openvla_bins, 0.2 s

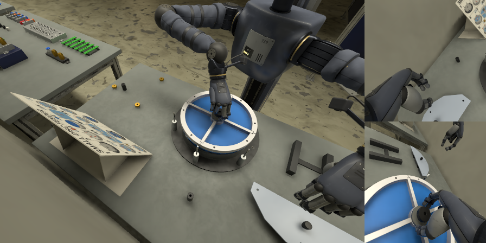R 153 -41 672, -2 60 80, 21 79 -58, 51, tips 15 14 125, 23 80 125, 7 80 125, -10 40 65, -22 40 59. L 289 164 380, -1 60 80, 79 -49 38, 24, tips 15 -27 125, 24 -66 126, 6 -66 125, -10 -40 66, -22 -39 60. Base. Camera 641, 1 -60 -80

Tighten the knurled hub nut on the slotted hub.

128 128 128 130 91 78 136 128 128 128 128 128 128 128 128 128 128 128 128 129 128 129 128 128 128 128 128 128 63 128 128 128 128 128 128 128 128 128 128 128 128 128 128 128 128 128 128
